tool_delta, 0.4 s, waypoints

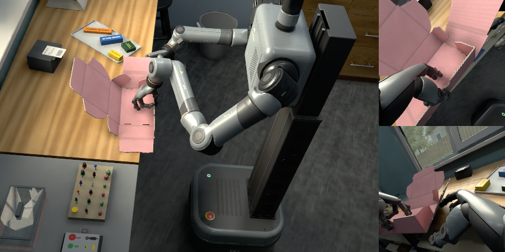R -25 1304 1456, -9 45 -89, -99 -10 5, 50, tips 17 0 123, 27 90 125, 6 43 75, -13 40 67. L -4 1294 1261, 39 92 -9, 90 -40 -19, 53, tips 26 -39 123, 29 -106 123, 6 -111 122, -12 -32 90. Base. Camera 2095, 8 74 67, 99 -11 0

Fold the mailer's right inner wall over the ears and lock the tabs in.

R510586504521496524501t500500500i500503499m500500499r500500500 L496495519491502498485t500483493i500500501m500508504r500500500 B500500500
